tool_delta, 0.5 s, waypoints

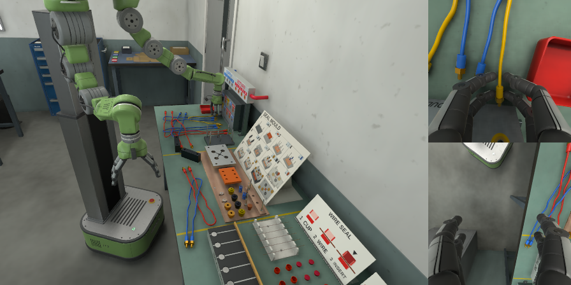R -242 569 677, 0 100 0, 93 0 36, 126, tips 18 -74 147, 18 74 147, -18 74 147, -18 -74 147. L 55 741 1584, -2 100 -2, -35 1 94, 10, tips 19 13 147, 18 -13 147, -18 -15 146, -18 15 146. Base. Camera 756, 3 52 85, 100 -6 0

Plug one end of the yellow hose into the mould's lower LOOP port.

R500501500500500500500 L502499506500501500490t500491500i500509500m500500500r500500501 B500500500
